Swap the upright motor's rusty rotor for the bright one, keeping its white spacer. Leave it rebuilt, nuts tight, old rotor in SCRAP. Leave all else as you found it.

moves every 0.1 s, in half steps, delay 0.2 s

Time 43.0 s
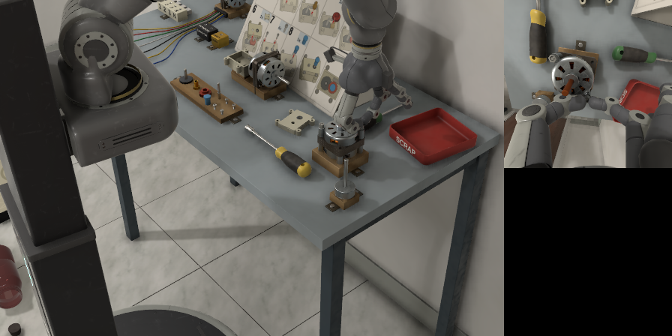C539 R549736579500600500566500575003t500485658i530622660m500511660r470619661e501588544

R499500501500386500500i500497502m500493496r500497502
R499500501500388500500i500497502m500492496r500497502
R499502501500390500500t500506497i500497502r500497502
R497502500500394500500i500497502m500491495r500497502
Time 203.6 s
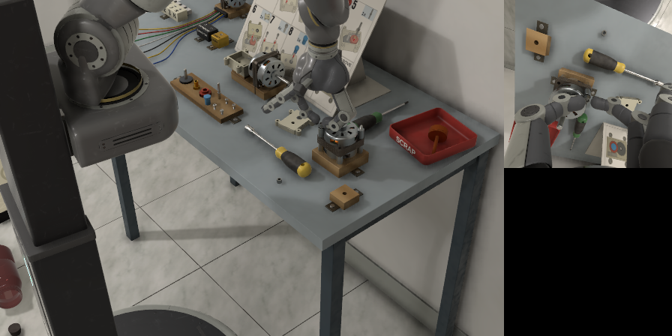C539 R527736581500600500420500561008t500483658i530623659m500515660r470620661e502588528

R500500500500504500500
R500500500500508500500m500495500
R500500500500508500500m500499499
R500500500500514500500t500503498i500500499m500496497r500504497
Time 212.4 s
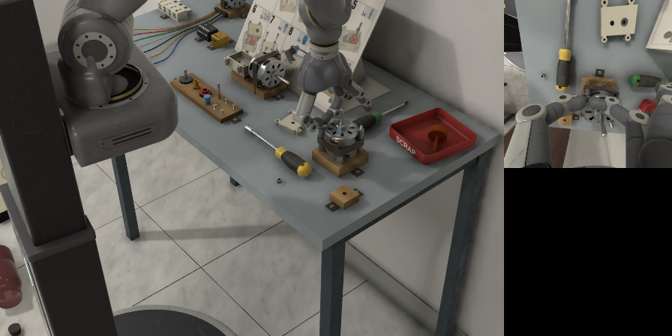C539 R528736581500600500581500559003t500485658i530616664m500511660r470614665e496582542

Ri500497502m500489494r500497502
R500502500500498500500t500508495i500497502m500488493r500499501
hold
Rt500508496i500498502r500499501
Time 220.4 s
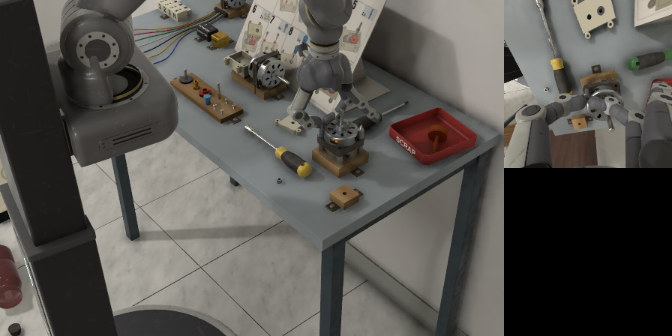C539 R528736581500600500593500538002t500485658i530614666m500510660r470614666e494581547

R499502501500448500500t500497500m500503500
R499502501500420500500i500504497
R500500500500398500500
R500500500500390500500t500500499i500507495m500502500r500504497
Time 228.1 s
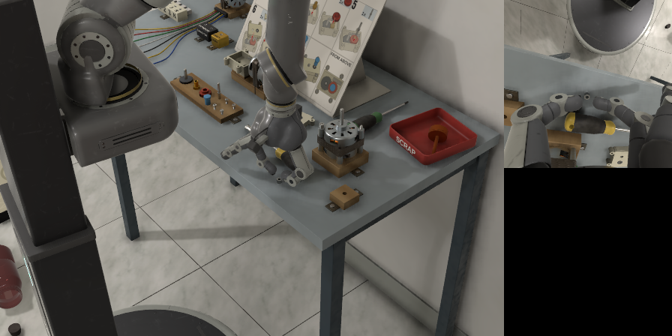C539 R503757563496600503424495565016t500479658i530624657m500518660r470625657e505591537

Re501502504
hold
R500500500
Rt500504500m500496500
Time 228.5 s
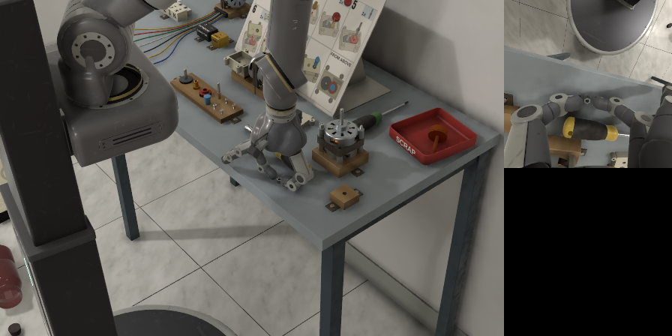C539 R503760563496600503424495565016t500479658i530624657m500518660r470625657e507594539

Rt500505500m500495500
hold
Rt500504500m500495500
Rt500503500m500495500
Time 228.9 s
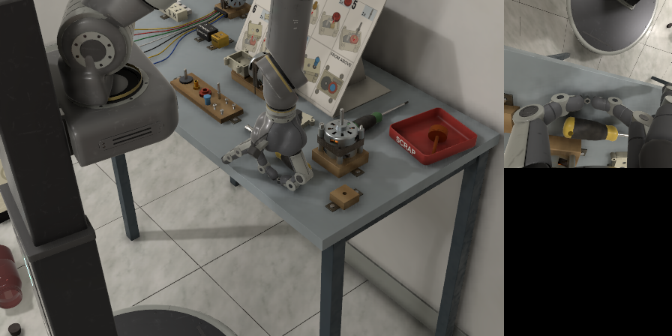C539 R503760563496600503424495565009t500482658i530624657m500515660r470625657e507594539

Rt500503500m500495500
Rt500500499i500499501m500499499
Rt500501498i500493506m500496497r500496503
Rr500492507
R500496500t500503499i500492506m500495498r500492507
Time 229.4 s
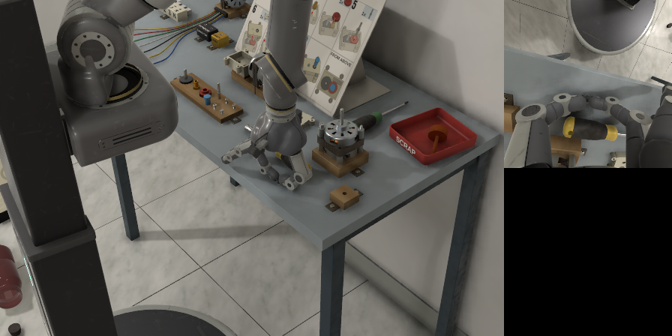C539 R503760563496600503424495565005t500484658i530624657m500512660r470624657e507594539

R500488500i500492506r500492506
R500476500i500492506r500493505
R504464502t500503499i500492505
R520456507i500492505r500493504e480472451
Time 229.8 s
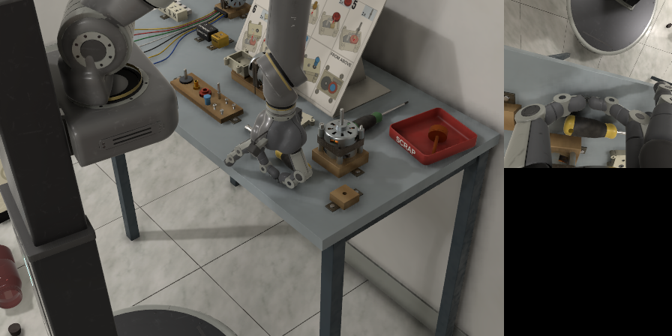C539 R503758563496600503424495565003t500484658i530614665m500511660r470615665e506593539

R535450512i500493504m500496498r500493504e482478427
R552442515499500499500t500503498i500492504r500493504e482482427
R564436523r500493504e482484438
R571432528499498499500e481486452
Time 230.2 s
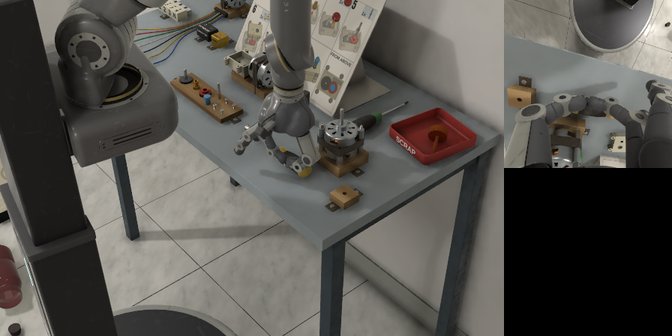C539 R508749564497600503424495565003t500485658i530606670m500511660r470608669e501587531

R572434526
R574434525499500499500
R575432526
R577432528499498499500
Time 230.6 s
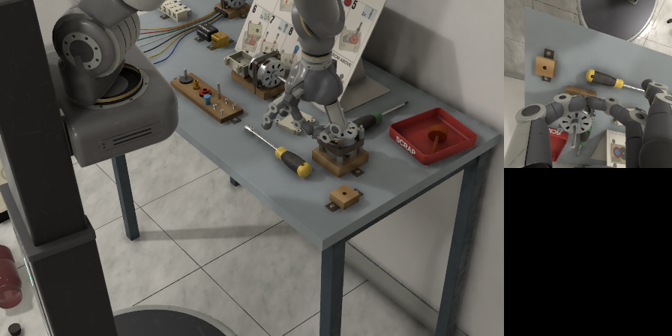C539 R524733570498600502423497564003t500485658i530600673m500511660r470602673e497583520

R575436526497498497500
R571466525
R565506524
R546542515499500499500
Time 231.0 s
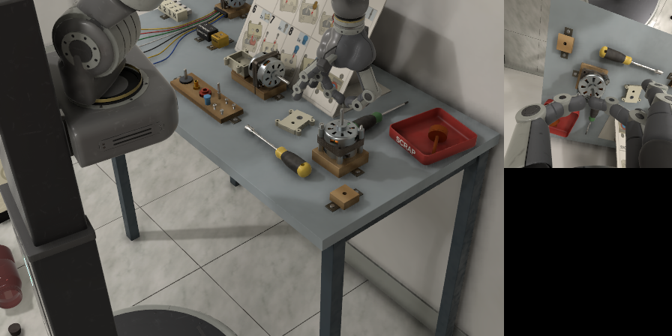C539 R541718576499600500423499564003t500485658i530600673m500511660r470601673e495582519

R520564504
R501562501500500497500
R499548501
R499528499
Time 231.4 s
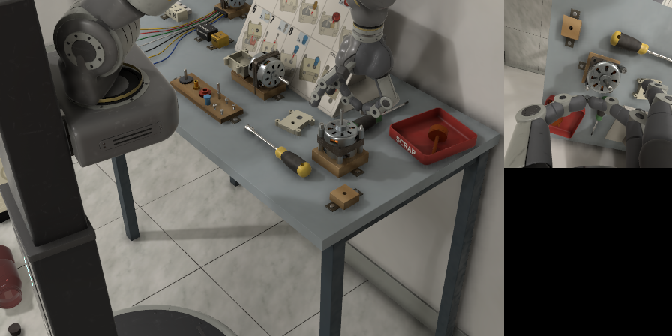C539 R548728579499600500423499564003t500485658i530600673m500511660r470601673e503590523

hold
hold
hold
R501506499
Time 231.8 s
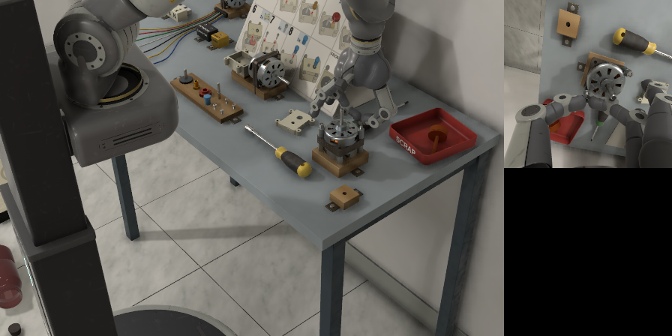C539 R548733579500600500423500564003t500485658i530600673m500511660r470601673e506593524

R500510500
R500510500
R500508500
R500508500
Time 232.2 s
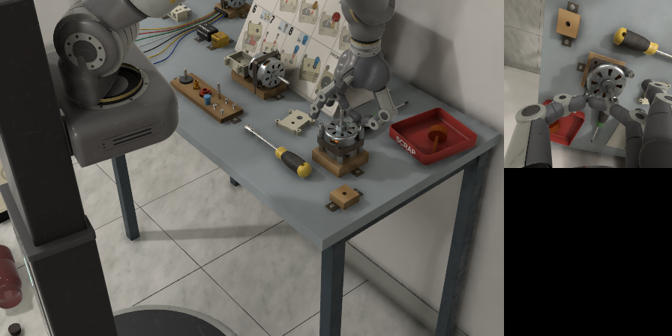C539 R548734579500600500423500564003t500485658i530600673m500511660r470601673e506594525

R500506500
hold
hold
R500502500500538500500t500505497i500498501m500494497r500497501e501500504
R501502501500576500500i500497502m500493497r500496502
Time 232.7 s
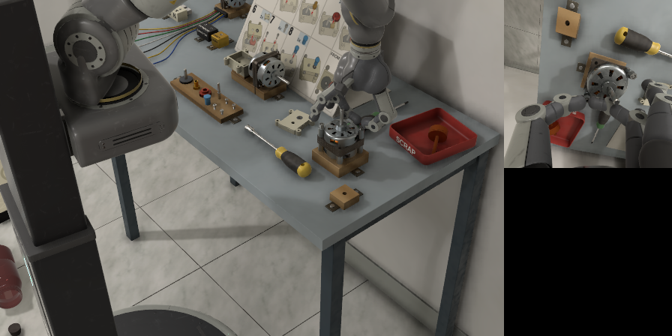C539 R548736578500600500423500564003t500485658i530600673m500511660r470601673e507594525

R501502501500590500500i500496502r500495502
R501502501500590500500i500496502
R501502501500590500500r500497501
R501502501500590500500
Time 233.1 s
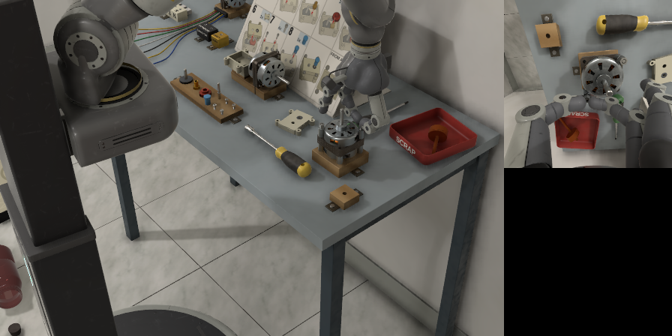C539 R548736579500600500459500591003t500485658i530598674m500511660r470598675e506593528

R503502500500590500500r500499501
R503502500500590500500
R501502499500590500500e492492524
R501502499500590500500
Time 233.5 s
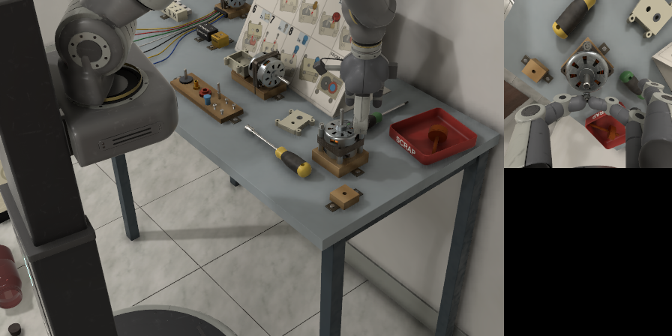C539 R549736579500600500526500597003t500485658i530596676m500511660r470595676e504590534

R501502499500590500500
R501502499500584500500
R501502499500552500500
hold
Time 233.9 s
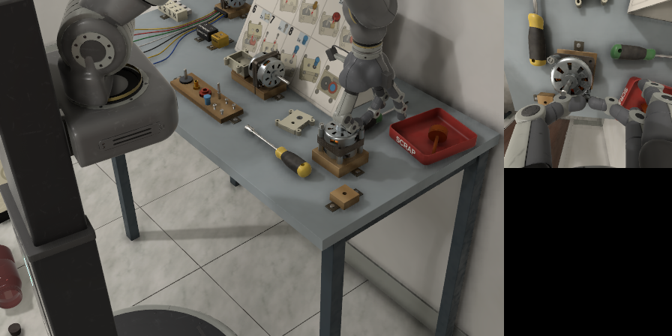C539 R549736579500600500581500558003t500485658i530596676m500511660r470595676e502588540

hold
R500502500499494499500t500504498m500495498
R500502500500486500500t500501499m500498499
R500502500500458500500t500499500m500501500
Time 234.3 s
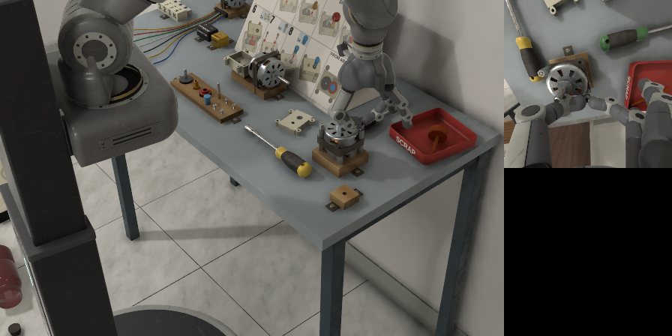C539 R549736579500600500593500538003t500485658i530596676m500511660r470595676e501588542

R500502500500428500500t500498500m500502500
R499502501500404500500t500498500
R499500501500392500500e513514458
R499500501500388500500
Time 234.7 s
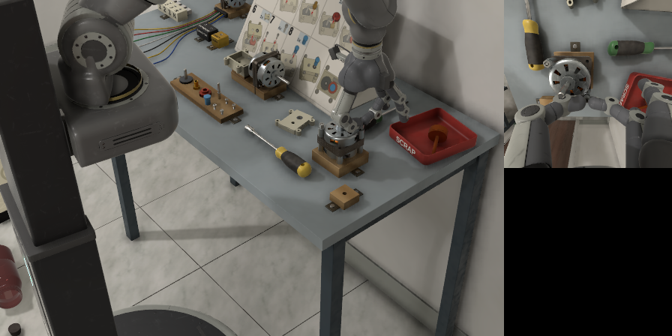C539 R549736579500600500582500558004t500484658i530596676m500511659r470595676e502589540

R499500499500390500500
R499500499500392500500t500501500i500514493m500502500r500514492
R497500500500394500500i500517491r500519489e513518461
R497500500500396500500i500517490r500524485
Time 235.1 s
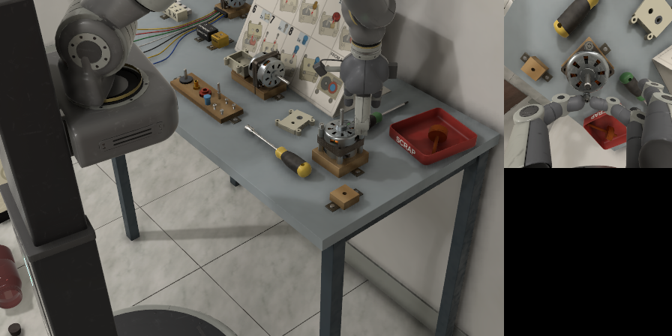C539 R549736579500600500504500600007t500482658i530596676m500513660r470595676e505591532

R499500499500398500500i500516489r500517488
R500500500500424500500i500513490r500511492e507514478
R501500501500466500500r500506495
R500500500
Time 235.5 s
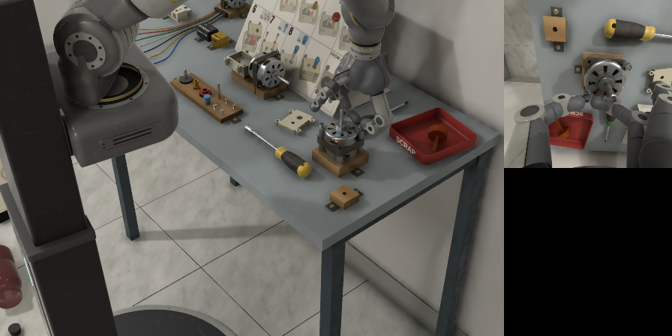C539 R548736578500600500431500572008t500483658i530614665m500514660r470618663e507595524

Ri500504496
Rt500501500i500504496r500501499
R500500500500502500500t500505500m500495500
R500500500500506500500
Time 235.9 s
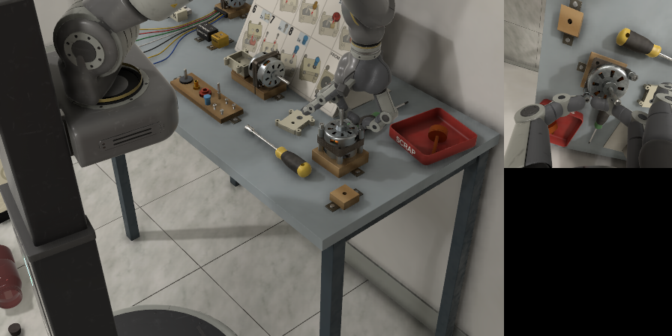C539 R548736579500600500420500561008t500483658i530620661m500514660r470624658e508596523

R500500500500508500500t500499500
R499500501500508500500t500500499m500499499
R499502501500528500500t500507495i500503498m500489493r500496503
R500502500500556500500t500505497i500501499m500494496r500494505
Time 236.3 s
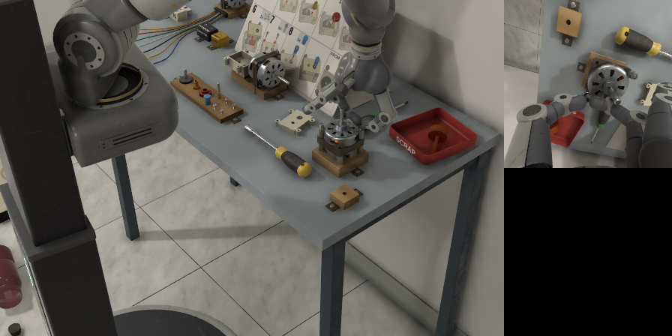C539 R548736578500600500423500564003t500485658i530620661m500512661r470624657e508596523

R499502501500580500500i500499500r500493506e489480542
R500500500500598500500r500494505e480470564
R501500501500606500500t500506497i500495504m500493496r500494504
R501500501500608500500i500494504m500492496
